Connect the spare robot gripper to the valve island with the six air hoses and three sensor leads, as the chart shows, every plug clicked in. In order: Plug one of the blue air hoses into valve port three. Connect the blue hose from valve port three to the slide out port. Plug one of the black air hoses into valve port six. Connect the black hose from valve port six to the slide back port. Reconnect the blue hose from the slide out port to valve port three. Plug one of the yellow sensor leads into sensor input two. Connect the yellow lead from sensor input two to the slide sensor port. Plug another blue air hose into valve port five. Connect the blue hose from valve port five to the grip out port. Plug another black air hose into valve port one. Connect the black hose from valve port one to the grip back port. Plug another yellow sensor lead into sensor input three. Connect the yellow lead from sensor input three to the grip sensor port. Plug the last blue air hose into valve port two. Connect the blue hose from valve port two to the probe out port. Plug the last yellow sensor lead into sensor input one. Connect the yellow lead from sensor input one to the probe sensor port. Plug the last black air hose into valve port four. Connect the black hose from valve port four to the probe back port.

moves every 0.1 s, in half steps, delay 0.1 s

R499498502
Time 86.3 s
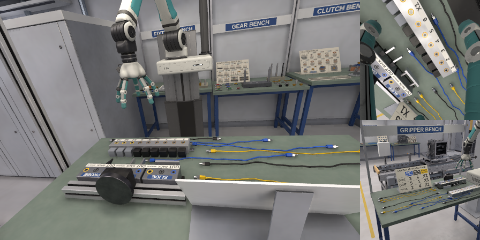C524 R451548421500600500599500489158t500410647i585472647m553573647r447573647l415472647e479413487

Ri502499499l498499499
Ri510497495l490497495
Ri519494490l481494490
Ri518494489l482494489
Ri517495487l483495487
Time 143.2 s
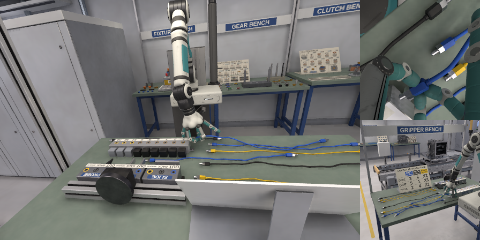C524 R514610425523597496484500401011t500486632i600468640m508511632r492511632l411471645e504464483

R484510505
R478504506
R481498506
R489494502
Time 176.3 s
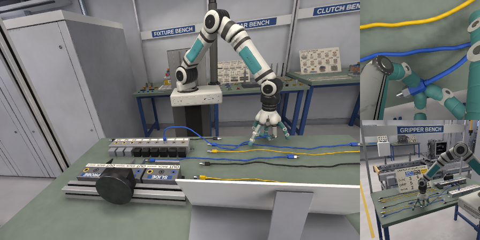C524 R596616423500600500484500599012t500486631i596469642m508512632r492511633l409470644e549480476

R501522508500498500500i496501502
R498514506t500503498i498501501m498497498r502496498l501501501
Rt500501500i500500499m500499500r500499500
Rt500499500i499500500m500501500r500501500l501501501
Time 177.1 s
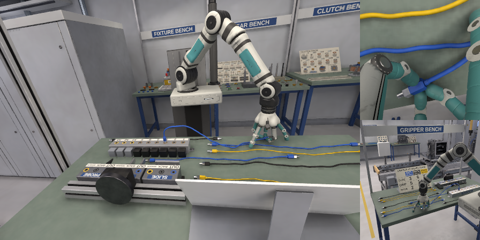C524 R596618424501600499483501599017t500484631i598468641m509514633r491513633l408469644e550480476

Rt500491501i505499497m505506500r494507500l491499495
Rt500493501i507498495r495506500l486497492
Ri514496489l481496487
Ri512496489r499501500l486496489
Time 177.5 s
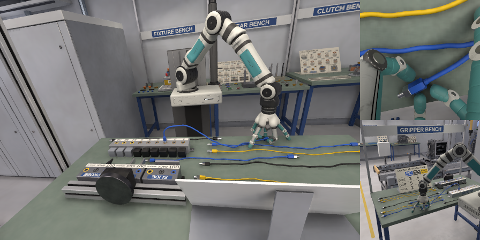C524 R596620424500600500483500599032t500476632i608465633m514519633r486520633l391465633e550481476

Ri510497491l489497489
Ri503499497l497499497
Rl499499498
Ri498501502l500499500
Rl498499498
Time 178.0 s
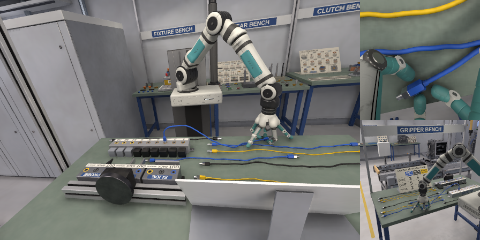C524 R596620424499600500483500599033t500475632i613463628m514519633r486520633l389464631e550481475

hold
Rt500503500m498497500r502497500l499500499
R502496501t500505500m497496500r503496500
Rm497496500r503496500
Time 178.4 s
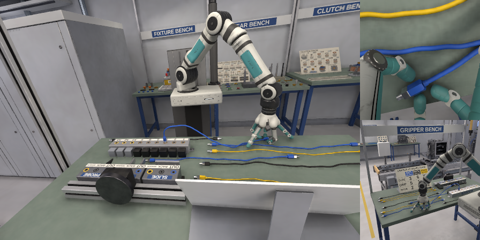C524 R596620424499600500483500599026t500479632i613464629m512517633r488517633l387464629e550481475

Rt500504500m497496500r503496500
Rt500504501m497496500r503496500
Rt500504501m497496500r503496500
Rt500505500m497496500r503496500
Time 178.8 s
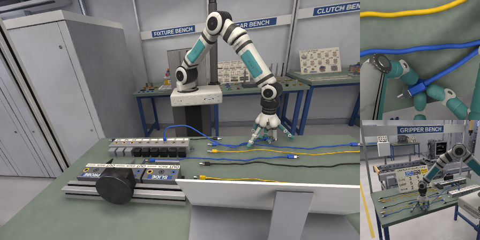C524 R596620424499600500483500599017t500483633i613464629m509513633r490513633l387464629e550481475

Rt500505500m497496500r503495500
Rt500502498m499499498r501498498
Rt500501498m500499498r500499498
Rt500500499m500500499r500501499
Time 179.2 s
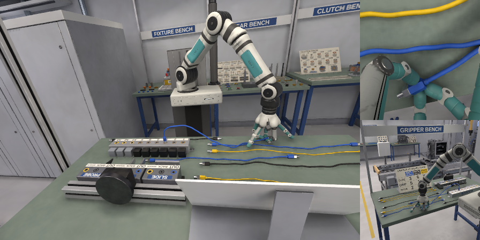C524 R596620424499600500483500599014t500484633i613464629m509512633r491512633l387464629e550481475

Rt500499500m501501500r499501500
hold
Rt500499500m501501500r499501500
Rt500498500m501501500r499502500
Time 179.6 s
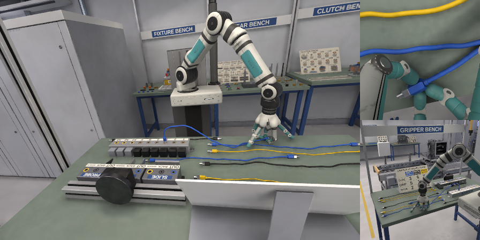C524 R596620424499600500483500599017t500483633i613464629m509513633r491513633l387464629e550481475

Rt500495500m503504500r497504500
Rt500493500m505506500r495506500
Rt500494499m504506500
Rt500497499
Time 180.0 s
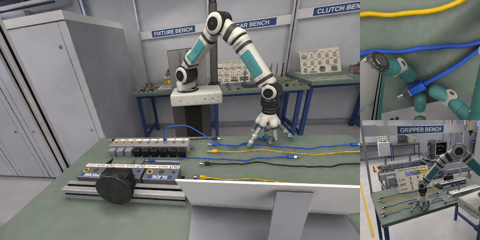C524 R596620424499600500483500599030t500476633i613464629m513518633r486518633l387464629e550481475

hold
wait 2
R502498501
R503498502r500500499
hold
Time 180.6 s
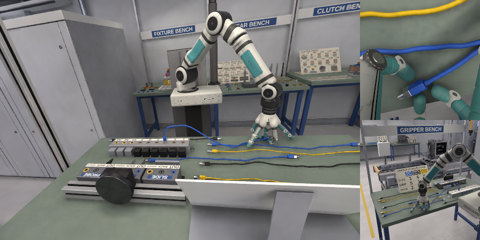C524 R597620424499600500483500599033t500475632i613464629m514520633r485519633l387464629e551482475

hold
Rt500501500m499498500r501499500
Rt500505500m497496500r503496500
Rm497496500
Rt500505500m497495500r503496500
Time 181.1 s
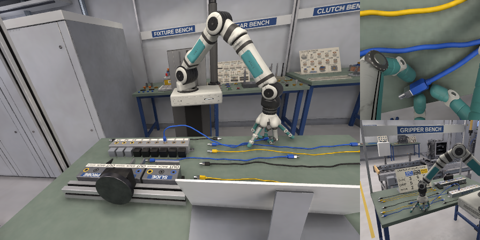C524 R597620424499600500483500599026t500479633i613464629m512517633r488517632l387464629e551482475

Rt500504500m497495500r503496500
Rt500504500m497495499r503496500
Rt500505500m497495499r503496500
Rt500505500m497496500r503496500
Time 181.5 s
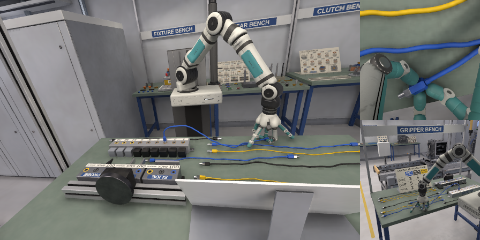C524 R597620424499600500483500599015t500484633i613464629m509512633r491512633l387464629e551482475

Rt500501500m499500500r501500500
R499500502t500503497i499500501m498497497r502498497l502500501
Rt500506494i494502505m497495494r503495495l505501504
Rt500508493m496493493r504494494l506502505
Ri494502505m496493495r503494496l506502505
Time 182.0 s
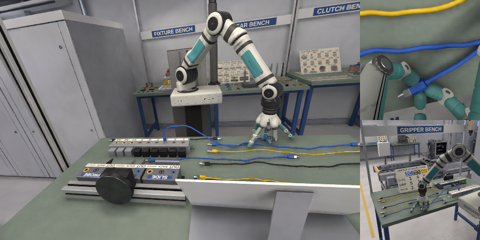C524 R597620424499600500483500599013t500485632i609465632m508512632r492511632l390464632e551482475

Rt500507495i494502505l506502505
Ri494502505l506502505
R498498503i494502504l506502504
Ri494502504l506502504
